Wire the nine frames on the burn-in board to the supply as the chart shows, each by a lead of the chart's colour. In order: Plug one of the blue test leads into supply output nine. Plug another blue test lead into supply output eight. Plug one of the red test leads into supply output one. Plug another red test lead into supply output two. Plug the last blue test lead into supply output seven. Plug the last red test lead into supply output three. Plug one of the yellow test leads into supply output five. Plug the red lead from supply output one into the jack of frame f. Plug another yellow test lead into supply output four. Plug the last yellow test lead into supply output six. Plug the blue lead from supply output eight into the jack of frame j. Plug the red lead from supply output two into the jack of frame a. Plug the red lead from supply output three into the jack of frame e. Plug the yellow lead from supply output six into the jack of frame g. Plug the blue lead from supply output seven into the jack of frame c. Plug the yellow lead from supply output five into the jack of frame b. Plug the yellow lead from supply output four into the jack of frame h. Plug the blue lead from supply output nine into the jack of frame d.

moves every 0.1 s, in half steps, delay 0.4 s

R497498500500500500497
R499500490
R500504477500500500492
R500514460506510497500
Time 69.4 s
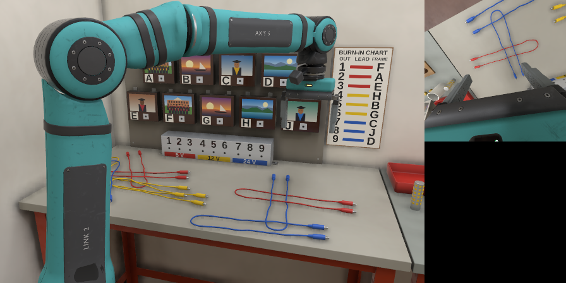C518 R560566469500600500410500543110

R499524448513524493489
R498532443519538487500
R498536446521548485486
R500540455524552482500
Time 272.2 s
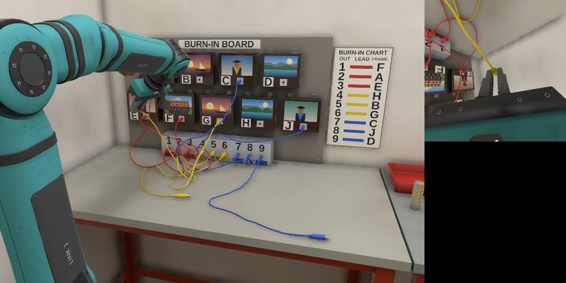C518 R440561523446568549432499427010

R581434563503566497500
R583438565503566497500
R584444569501566499500
R585452573501566499500
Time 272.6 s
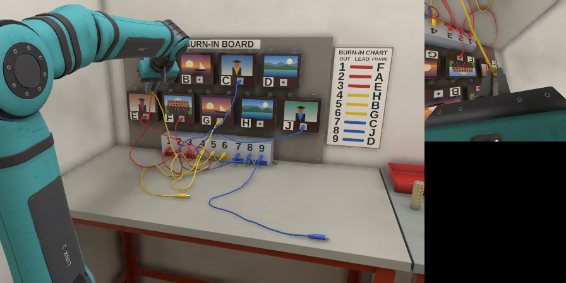C518 R452549531466568565411499455010

R585460576501566499500
R587472583503562497500
R585486587503556497500
R571502584501540496500
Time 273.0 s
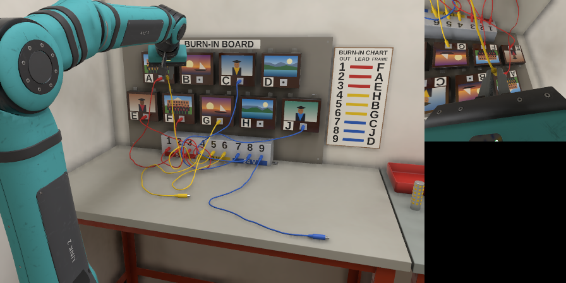C518 R465539541491568573401499489010

R554516573500526497500
R535520553
R519520534
R510512518
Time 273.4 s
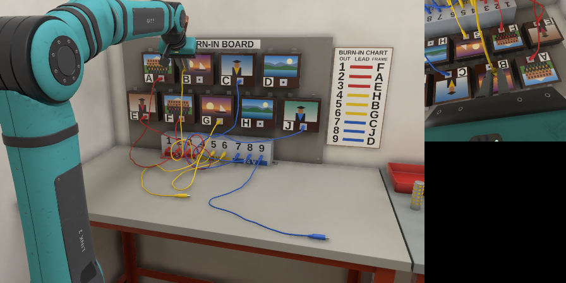C518 R479535554516567572402499522010

hold
R503502503
hold
hold
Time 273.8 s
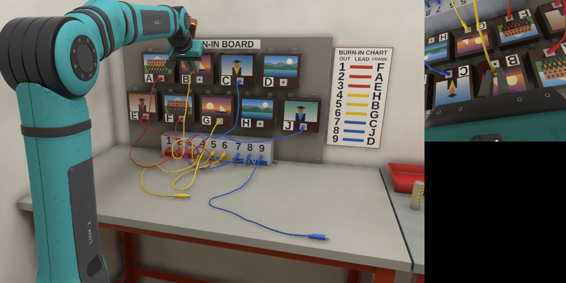C518 R484538563522567570404500530010

hold
hold
hold
R499504499
R500514500
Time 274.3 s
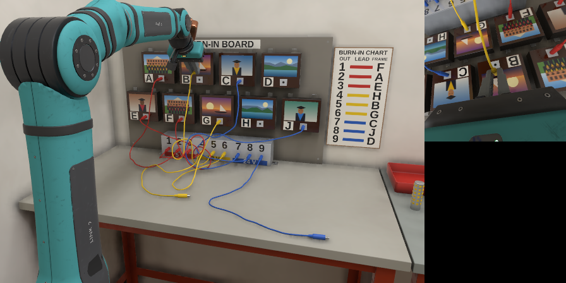C518 R485539564522567570404500530010

R501526504
R503534506
R503534509
R504530510501500501500
R504518510
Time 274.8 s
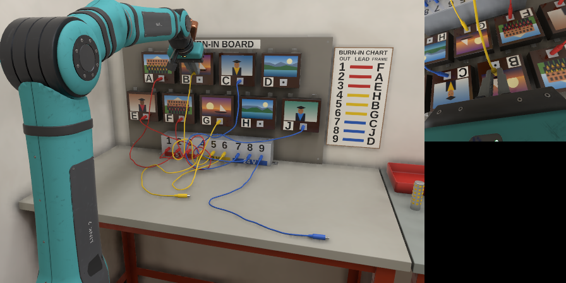C518 R485540564522567570404500530010

R506510511
R504502513
R504500513
R504498516
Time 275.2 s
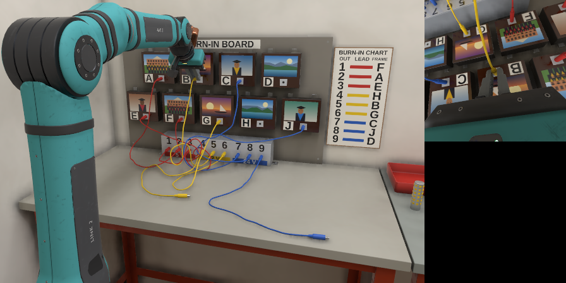C518 R485545566522567571404500530010

R504496516
R505496517
R505496520501500499500
R505496520
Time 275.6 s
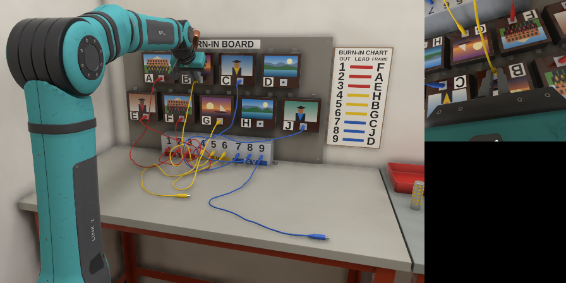C518 R486547568522567571404500530010

R505496517
hold
hold
hold
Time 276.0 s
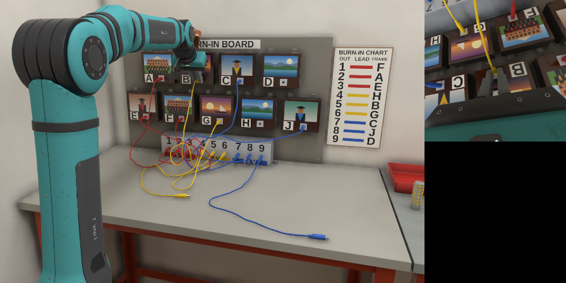C518 R487547570522568570405500530010

R500498503
R499498496
R497498494
hold
hold
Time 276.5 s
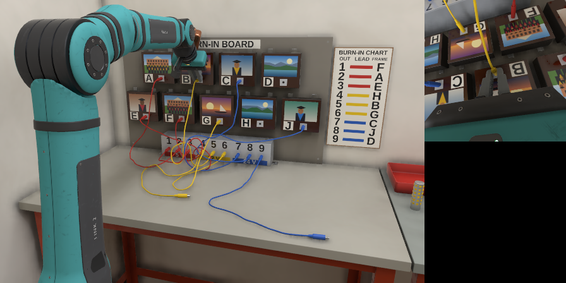C518 R487547570522569569404500530010

hold
hold
R499498496500500500513
hold
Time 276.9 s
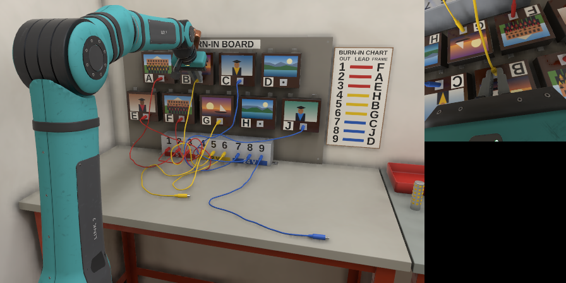C518 R487547570522567571405500530010

hold
hold
R499496496
R497486486
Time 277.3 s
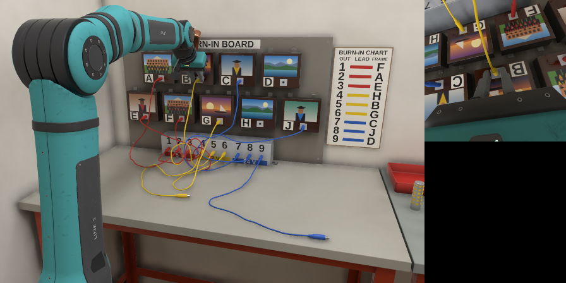C518 R487547570522567571405500530023

R493478470500502500500
R489476435500510500500
R484486401500520500500
R483510374500536500500
R484534361499550501500
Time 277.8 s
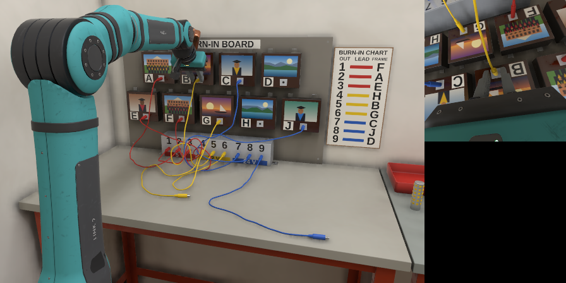C518 R487546569522567571405500530023

R487560361499560501500
R490574364499564501500
R490586367500566500500
R490592370500566500500
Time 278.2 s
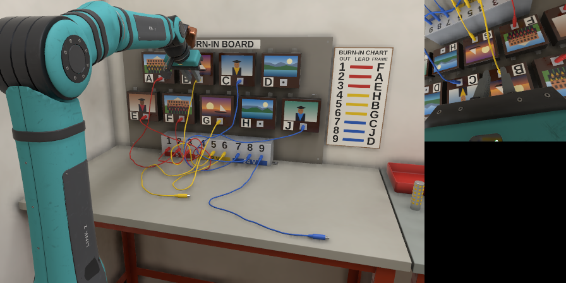C518 R484545555530567568409500541023

R490598373497566500500
R490602375497568500500
R489604377497568500500
R487606378499568501500
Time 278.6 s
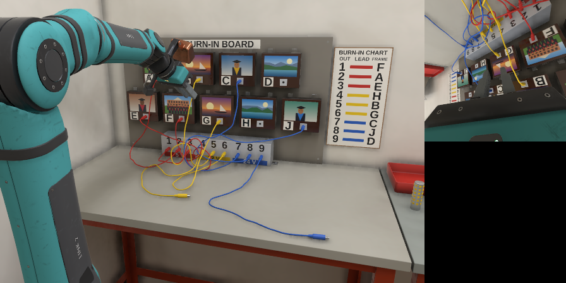C518 R482557534550568554428499569023

R487608378499568501500
R487610381497568503500
R487612387497564503500
R488610397499558501500
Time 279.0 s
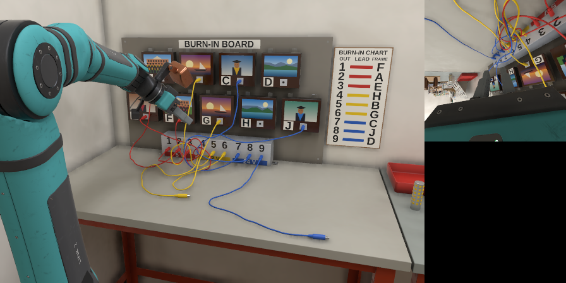C518 R480573514566568532456499590023

R490598415499544501500
R491584436499528501500
R493564459
R496546476
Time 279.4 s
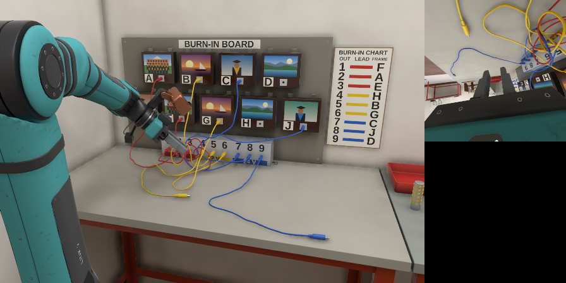C518 R478591496572569508490499600023

R497528486
R499514493499502501500
hold
hold
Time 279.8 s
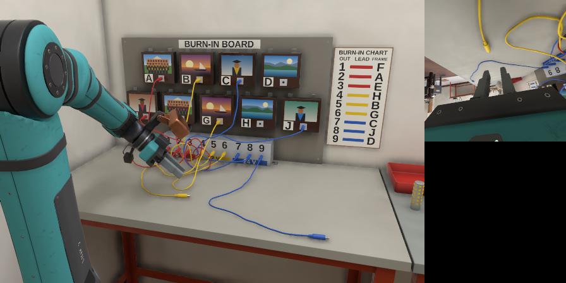C518 R477604487572569497506499600023

hold
hold
R499504499500500497500
R499512499500500494500
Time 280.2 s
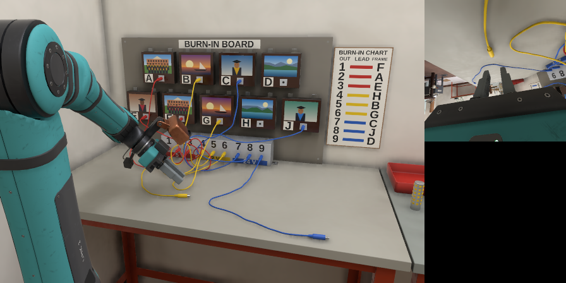C518 R477607486572570495507500600023

R499524499500500486500
R497532497499500479500
R497540497497502475500
R496546496497502477500
R499544496499502484500
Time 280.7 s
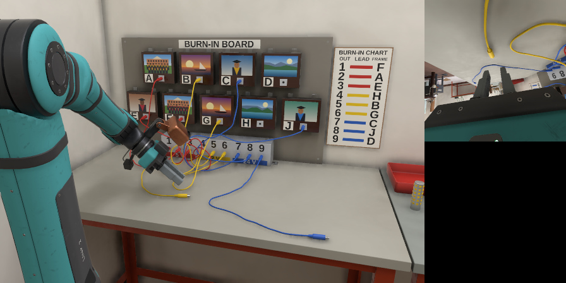C518 R477608486573568495507500600023

R499536496500500492500
R500524497
hold
hold
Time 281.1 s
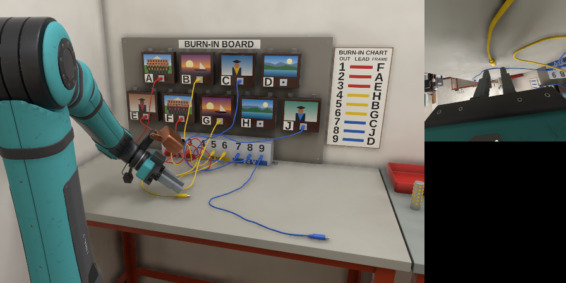C518 R476614485581559494508500600023

hold
R500500497500500500476
hold
hold
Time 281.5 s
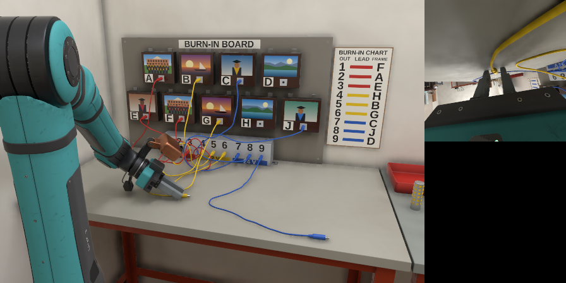C518 R476619485582557494508500600023

hold
hold
hold
hold
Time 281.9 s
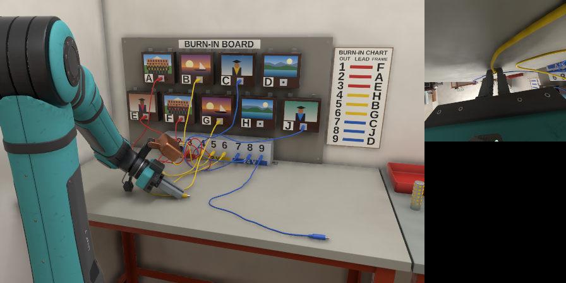C518 R476619485582557494508500600010

hold
hold
hold
hold
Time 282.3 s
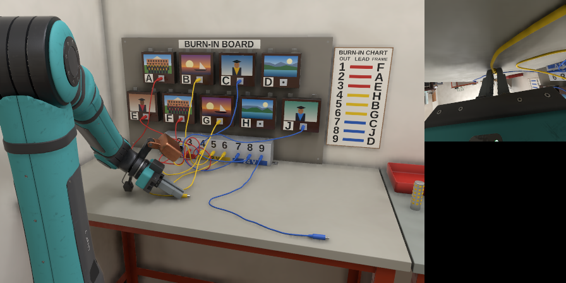C518 R476619485582557494508500600009

hold
hold
hold
hold
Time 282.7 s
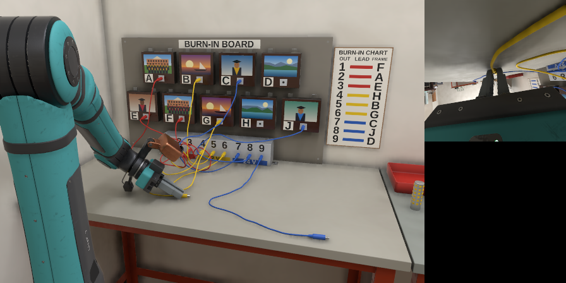C518 R476619485582557494508500600009

hold
R503484500
R508464503
R525434514500492500500
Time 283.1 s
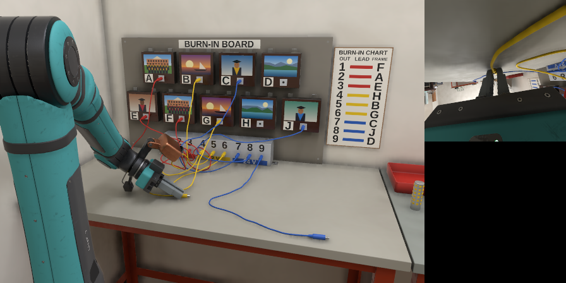C518 R476619485582557494508500600009

R545408523500482503500
R566394536500468508500
R583392545500456514500
R591398553498448521500
R597402559497444525500
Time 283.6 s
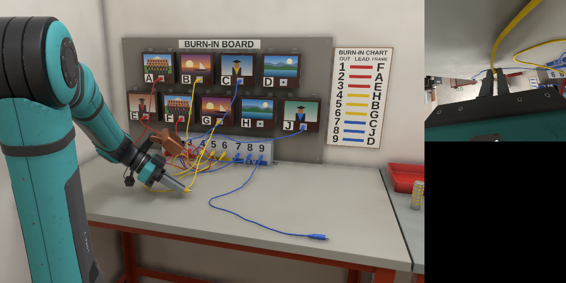C518 R478613486582557495506500600009

R600408562494444525500
R601410563494444523500
R601412566496444518500
R603414568496442513500
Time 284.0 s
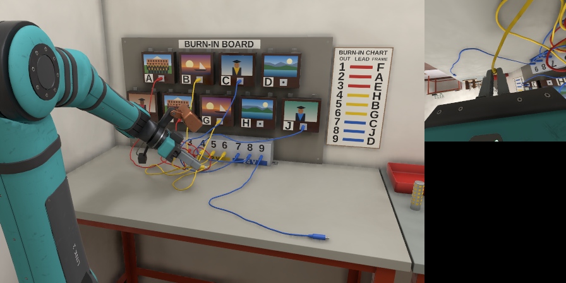C518 R491598493576564512484501599009

R604412572500442503500
R605412576506440494500
R602416582513440487500
R597422584520442483500
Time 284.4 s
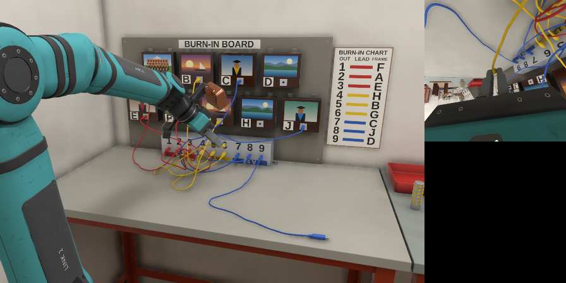C518 R506584504560574529455501589009

R588434584523446480500
R580446584524452482500
R566470584521456485500
R553494585521458487500
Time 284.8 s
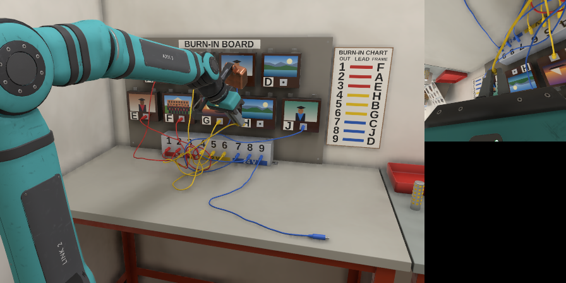C518 R522571516548573548429500571009

R534528584517460492500
R519554579514464494500
R506566569509472497500
R501566555504482499500
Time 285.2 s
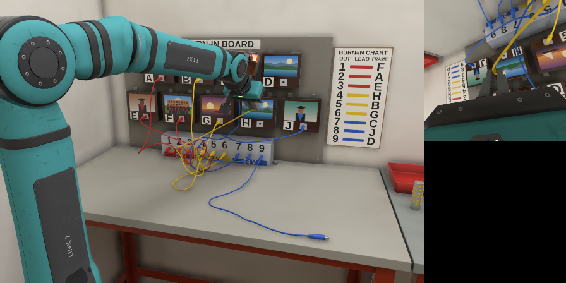C518 R535564529539562568413500549009

R498552541501490499500
R498536527
R500520517
R500508508
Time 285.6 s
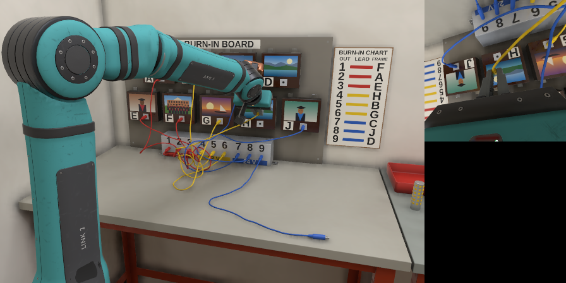C518 R538572542527556578405500533009

R500502503
hold
hold
hold
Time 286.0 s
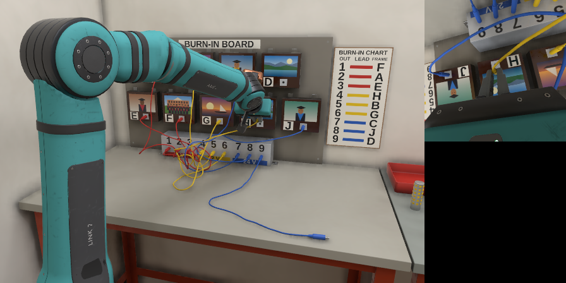C518 R538578546525556579405501530009

R499504501
R499510501
R500518506
R501524507
R501524510
R503522511
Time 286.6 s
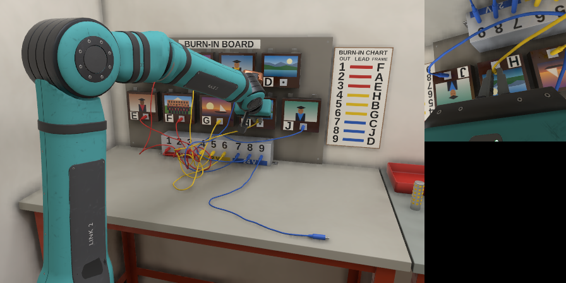C518 R538579547525556579405501530009

R503512514501498501500
R503506514
R503500514
R503498514500500500500
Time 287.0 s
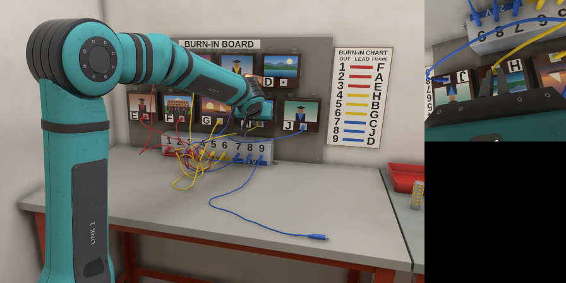C518 R539582548525556579405501530009

R504498516
R505496517
R505496520
R507496521
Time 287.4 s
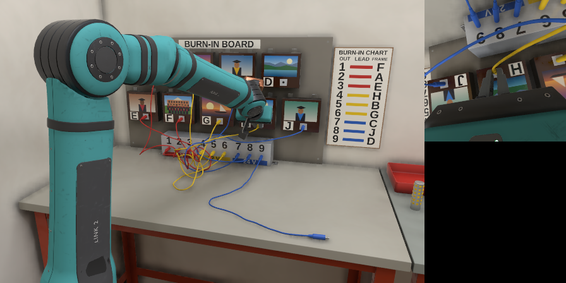C518 R540584550524556579404500529009

R505496520
R503498517
R503498514
hold
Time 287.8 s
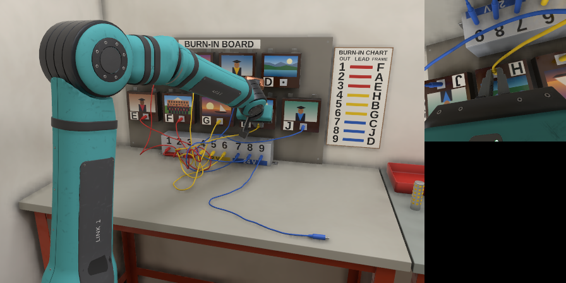C518 R540584552524557579404500529010

hold
R499498504
R497498497
R497498494
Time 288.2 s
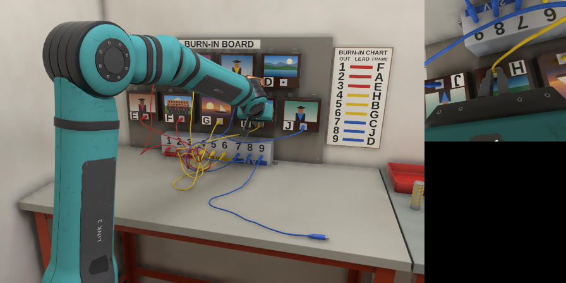C518 R541584553524557578404500529010

hold
hold
hold
R497498497500500500514
